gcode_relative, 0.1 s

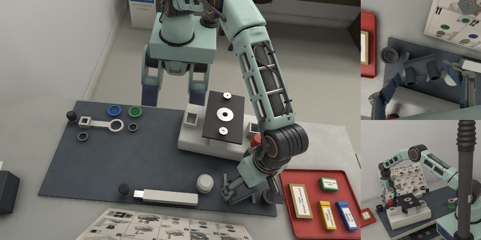R 617 264 87, 0 -1 -100, 50 -87 0, 114. Base. Camera 862 56 767, -56 -1 -83, -9 99 5

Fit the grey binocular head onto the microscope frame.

G91 G1 X0.0 Y-0.8 Z-7.2
